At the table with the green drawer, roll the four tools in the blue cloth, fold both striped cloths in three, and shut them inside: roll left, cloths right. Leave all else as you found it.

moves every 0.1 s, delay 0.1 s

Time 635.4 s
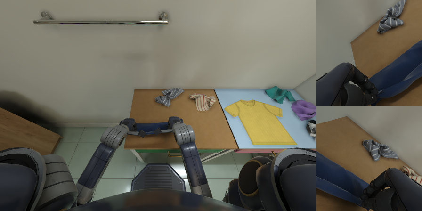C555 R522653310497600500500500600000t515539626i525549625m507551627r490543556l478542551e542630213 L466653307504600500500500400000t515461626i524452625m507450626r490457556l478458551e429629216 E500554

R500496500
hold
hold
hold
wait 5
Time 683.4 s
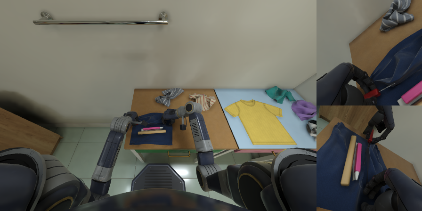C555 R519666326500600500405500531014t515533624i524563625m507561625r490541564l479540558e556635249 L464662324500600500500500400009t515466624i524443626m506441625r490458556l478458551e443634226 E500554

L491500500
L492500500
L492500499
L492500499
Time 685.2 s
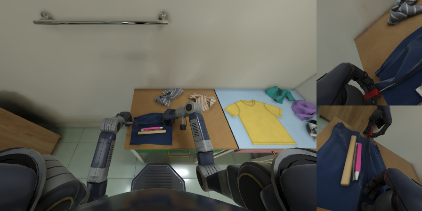C555 R519666326500600500405500531014t515533624i524563625m507561625r490541564l479540558e556635249 L454662324500600500500500400009t515466624i524443626m506441625r490458556l478458551e443634224 E500554

L492500499
L492500499
L492499499
L492499499
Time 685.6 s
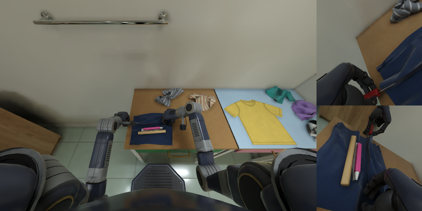C555 R519666326500600500405500531014t515533624i524563625m507561625r490541564l479540558e556635249 L450662324500600500500500400009t515466624i524443626m506441625r490458556l478458551e443634223 E500554

L492500499
L492500499
L492499499
L492499499
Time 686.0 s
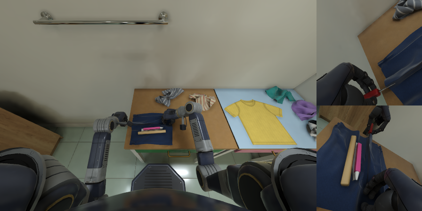C555 R519666326500600500405500531014t515533624i524563625m507561625r490541564l479540558e556635249 L447662323500600500500500400009t515466624i524443626m506441625r490458556l478458551e444634223 E500554

L491500499
L491500499
L491499499
L492499499
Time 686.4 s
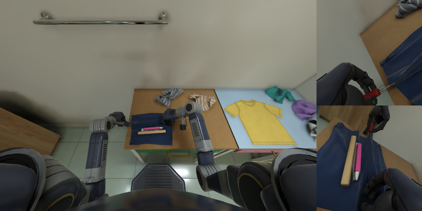C555 R519666326500600500405500531014t515533624i524564625m507561625r490541564l479540558e556635249 L443662323500600500500500400009t515466624i525443626m506441625r490458556l478458551e445634223 E500554

L492499499
L493499499
L495500499
hold
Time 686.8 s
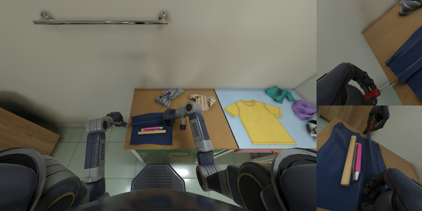C555 R519666326500600500405500531014t515533624i524563625m507561625r490541564l479540558e556635249 L439662323500600500500500400009t515466624i525443625m506441625r490458556l478458551e445634224 E500554

hold
hold
hold
R501500498 L503496499501500500500
R501498498 L506493497503500500500
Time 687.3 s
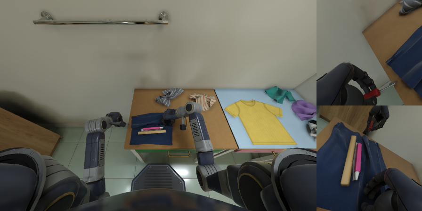C555 R519666326500600500405500531014t515533624i524563625m507561625r490541564l479540558e556635249 L439662323500600500500500400009t515466624i525443625m506441625r490458556l478458551e446634224 E500554

R500494499 L511489495505500500500
R500490499 L515486493507500500500
R501488499t500497500i500502500m500503500r500500502l500499501 L518485492508500500500
R502488499 L520487492508500500500
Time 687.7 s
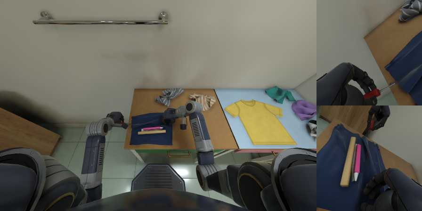C555 R519664325500600500405500531014t515532624i524562625m507561625r490541564l479540558e556635249 L443658322500600507500507400009t515466624i525443625m506441625r490458556l478458551e442632218 E500554

R506488499501501501500l500500501 L523491492508500500500
R511488498501502502500 L524494491508500500500
R514489496501502503500 L525497491508500500500
R516490496501502504500r500499500 L526498491508500500500
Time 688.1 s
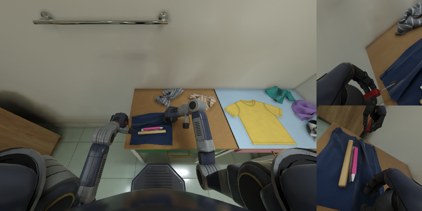C555 R522659325499600501405498532019t515530624i524564625m507564625r490541566l479539560e557635249 L453653319500598520500520402009t515466624i524443625m506441625r490458556l478458551e436628209 E500554

R517490497501503503500 L526498491508500500500
R517490497502503503500 L525499491508500500500
R518490496502502503500 L526499491508501500500
R517490496501502504500 L526499491508501500500
